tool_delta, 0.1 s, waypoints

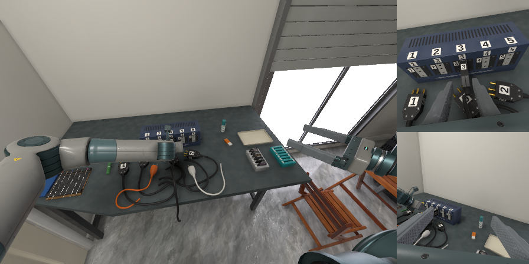R 346 345 376, -65 18 74, 76 9 65, 128. L -151 587 550, -12 69 72, 99 0 17, 42. Camera 696, 0 66 75, 100 0 0

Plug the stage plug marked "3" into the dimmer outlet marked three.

R500500499500500500500 L514480465501499500500
